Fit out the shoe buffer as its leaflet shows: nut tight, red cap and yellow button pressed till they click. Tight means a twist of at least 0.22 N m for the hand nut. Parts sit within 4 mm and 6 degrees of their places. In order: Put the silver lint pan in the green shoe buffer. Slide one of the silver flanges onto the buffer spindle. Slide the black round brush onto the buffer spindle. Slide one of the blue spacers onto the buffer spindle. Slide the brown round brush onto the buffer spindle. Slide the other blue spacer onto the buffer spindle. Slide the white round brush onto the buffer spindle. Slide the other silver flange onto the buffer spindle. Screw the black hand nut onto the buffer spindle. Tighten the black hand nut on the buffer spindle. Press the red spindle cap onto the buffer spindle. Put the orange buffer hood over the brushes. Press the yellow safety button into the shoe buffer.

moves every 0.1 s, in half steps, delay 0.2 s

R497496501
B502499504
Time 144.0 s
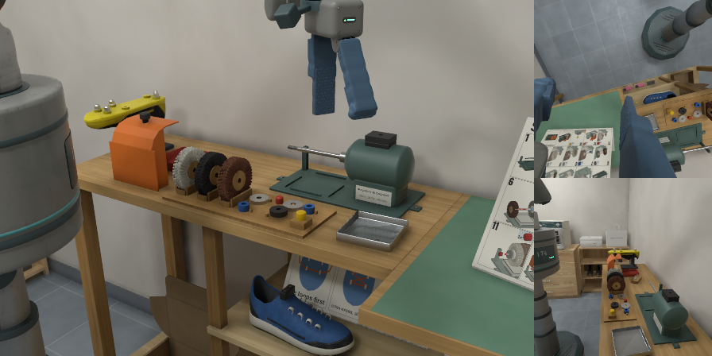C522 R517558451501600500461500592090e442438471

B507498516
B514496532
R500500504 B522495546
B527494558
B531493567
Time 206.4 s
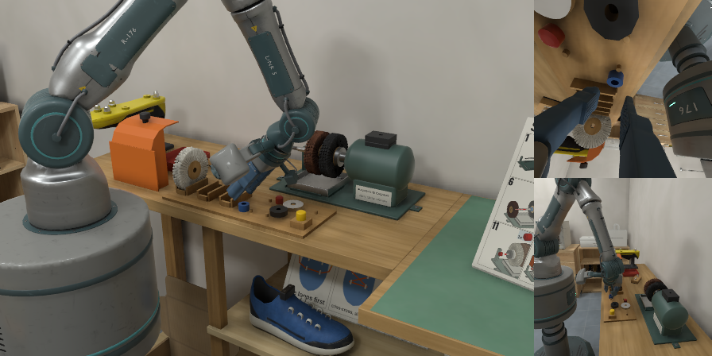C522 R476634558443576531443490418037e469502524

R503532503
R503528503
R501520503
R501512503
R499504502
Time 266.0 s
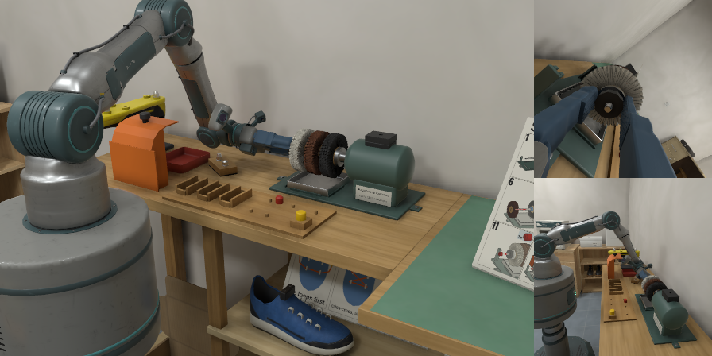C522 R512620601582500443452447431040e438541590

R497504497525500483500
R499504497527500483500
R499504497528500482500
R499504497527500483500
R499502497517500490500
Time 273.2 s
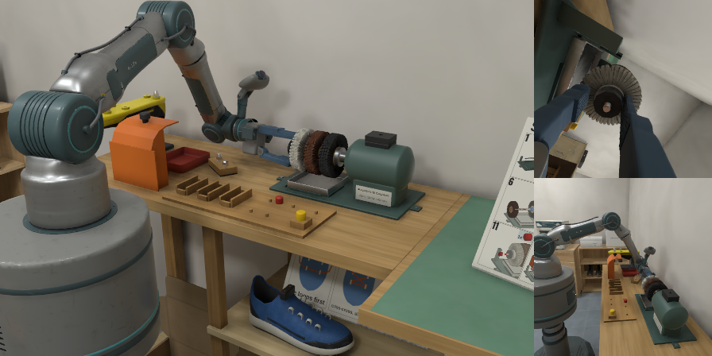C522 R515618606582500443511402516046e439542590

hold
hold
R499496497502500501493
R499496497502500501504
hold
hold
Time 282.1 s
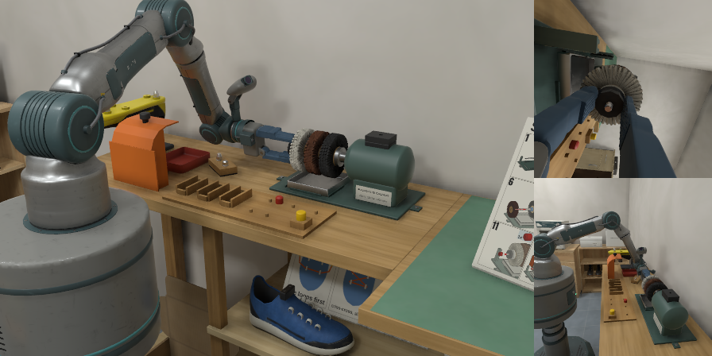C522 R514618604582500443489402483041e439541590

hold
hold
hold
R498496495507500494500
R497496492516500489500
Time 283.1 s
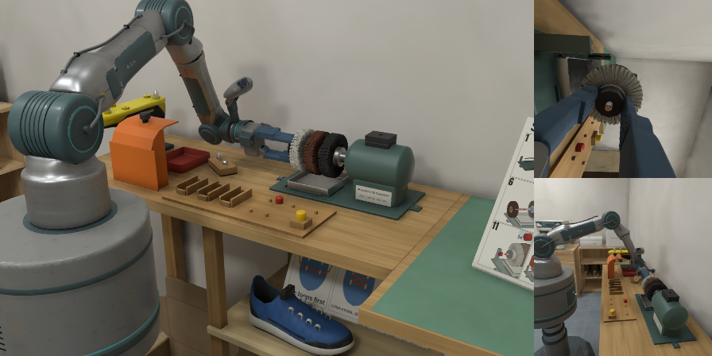C522 R514618604582500443487403480040e438540590

hold
R502494496
hold
hold
R502494496501500498510
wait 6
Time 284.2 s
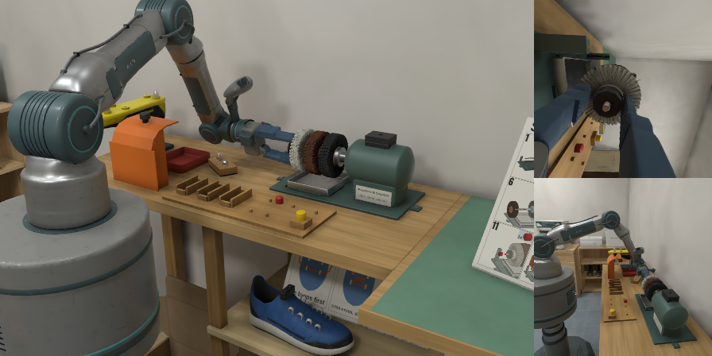C522 R514617604582500443486403480051e439540590

hold
hold
hold
R499500497
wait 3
R483496508
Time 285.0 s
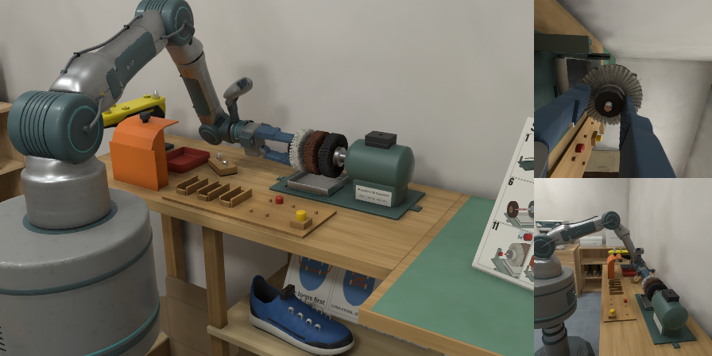C522 R514618604582500443486403480051e439541590

R468494519
R460492522502502501500
R461490518504504502500
R463486504508508506500
R466484487515514511500
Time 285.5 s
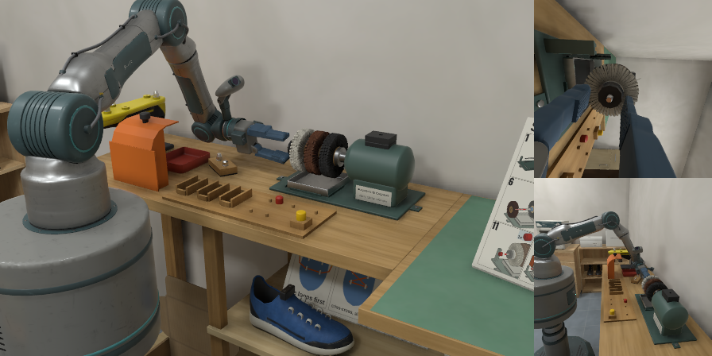C522 R506617608581501442486403479051e434541592

R474484469523522517500
R482488457530530522479
R489492451537536525500
R491496452540540529500
R492500455541542531500
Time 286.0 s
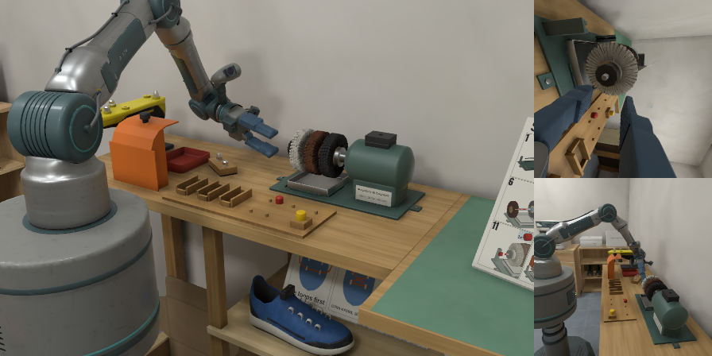C522 R500614601565528430495409459030e433527586

R493502456541542531500
R493504456542542529500
R493504456540542529500
R494504458539542530500
R495506461541540531500
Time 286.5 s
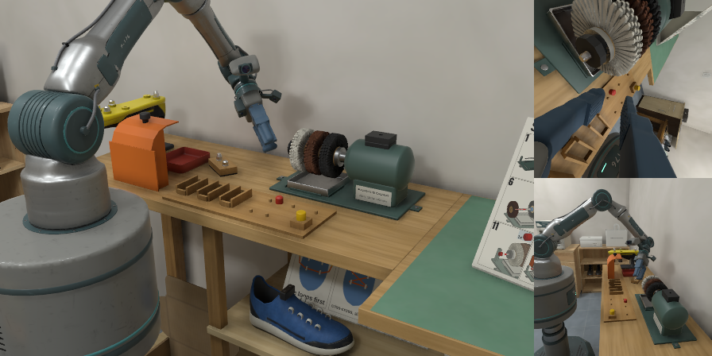C522 R497615589521571432495431427030e443513571

R495508463542540529500
R495510463542542529500
R496512465539542530500
R497512468539540530500
R496514470542540529500
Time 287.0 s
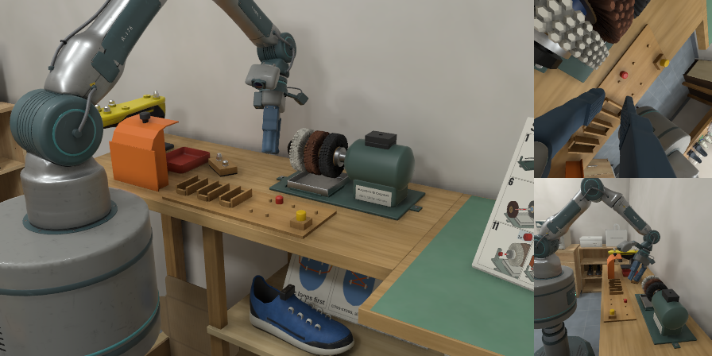C522 R496619579478591464480459411030e453504553

R496514470542540529500
R498516471539540530500
R499520473539540530500
R500524476536536527500
R497528477530530522500
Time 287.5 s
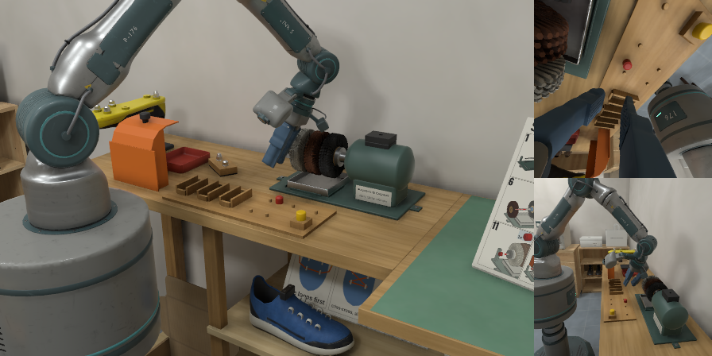C522 R497623573451587507457482412030e466504536

R497532481521522516500
R498534486513514510500
R499534493507508505500
R496530498
R496516498
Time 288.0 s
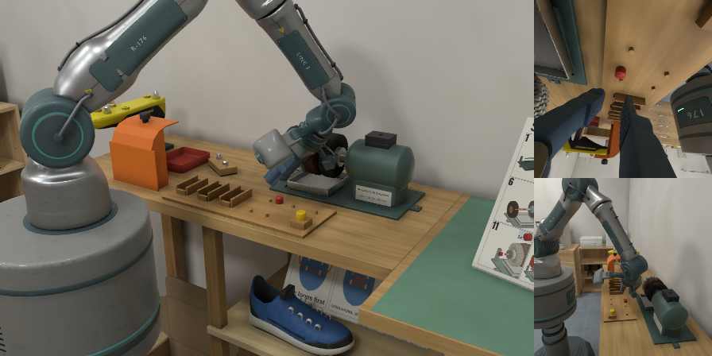C522 R497633568443576532443491419030e476511528

R496504498
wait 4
R497496501
R497496503
hold
hold
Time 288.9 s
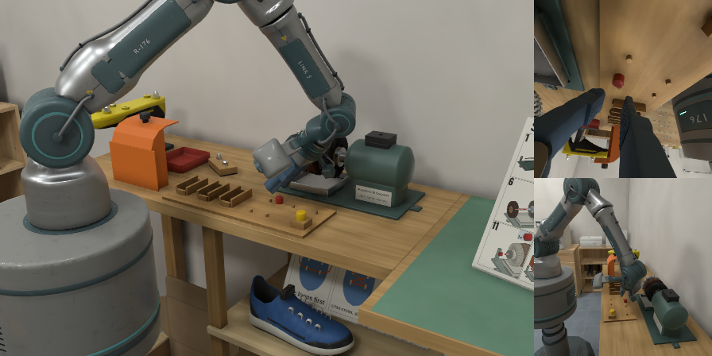C522 R497635568443576532443491419030e477512528

hold
R498510499
R500524500
R500528500503498499500
R502524501
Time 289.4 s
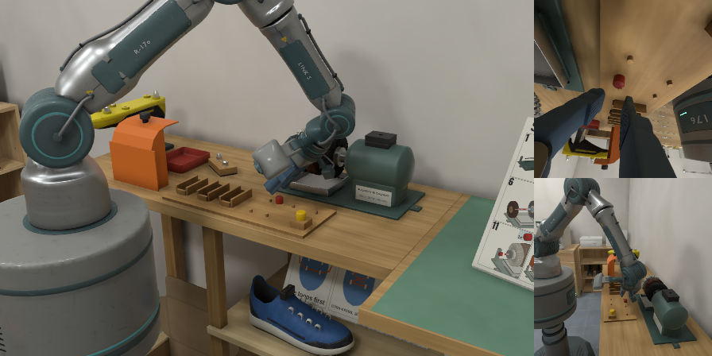C522 R497638569443576532443491418030e478514529

R501518503
R500510504
hold
hold
R498498499498500499470
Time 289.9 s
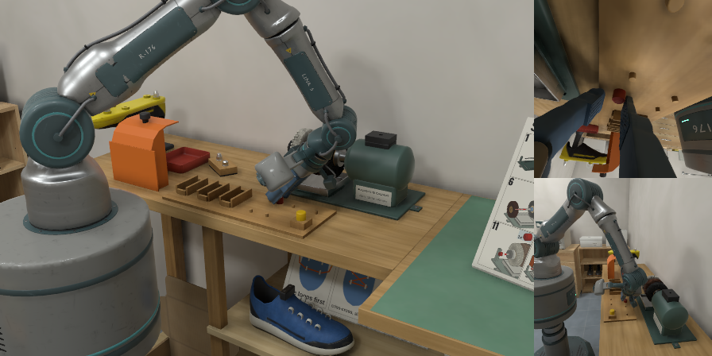C522 R498642569443576532443492418030e480517530

R498498499
R498498499500500500500
hold
hold
hold
R496480500
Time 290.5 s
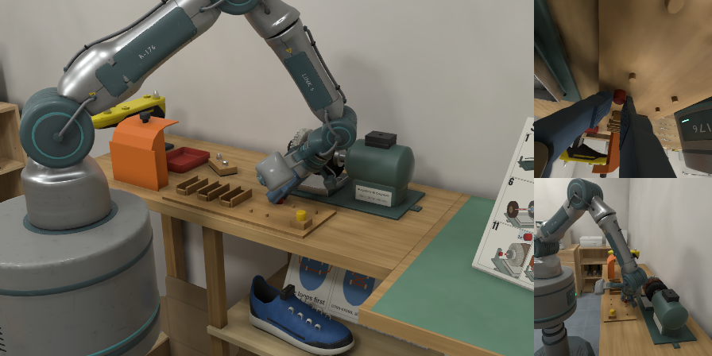C522 R498642569443576532443492418017e480517530

R497464501499500497500
R497452507494500493500
R496448514488498488500
R496452524479494478500
R497458531472494468500
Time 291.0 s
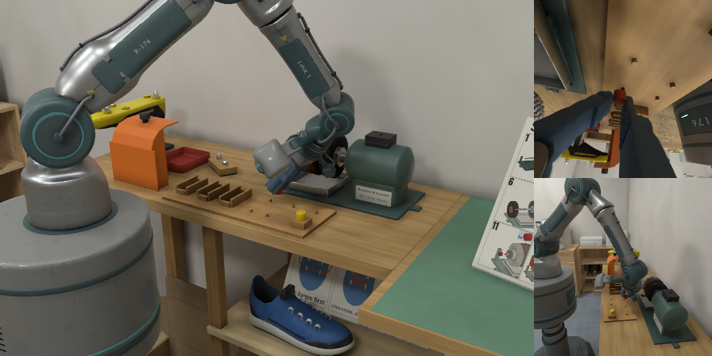C522 R498633571447580528443491418017e474510530

R498464539465492461500
R499470543460492456500
R497476547459492454500
R498480549459492454500
R499484552460492452500
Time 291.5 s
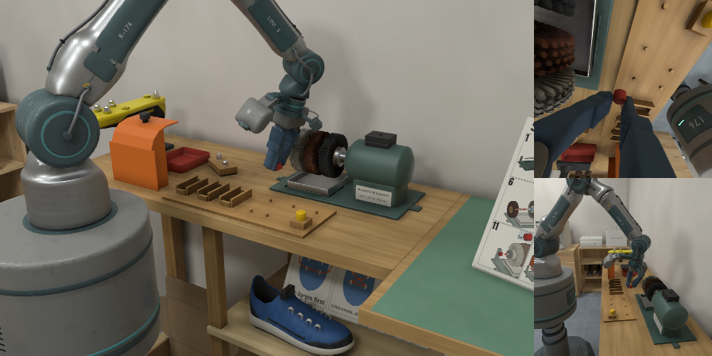C522 R497624582482598493444484419017e455498542

R499490552460492452500
R499492552459492454500
R501494553459492454500
R501498553458492451500
R501500553459492454500
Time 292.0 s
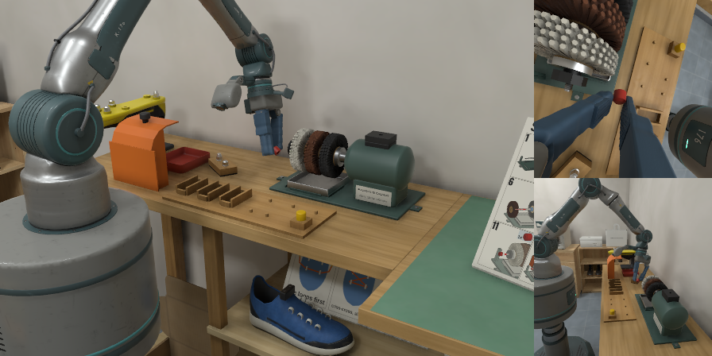C522 R497622597524587457441478422017e442504562

R502504551465492461500
R503510547472494468500
R506514540481496479500
R510516531490498487500
R517510510496498494500
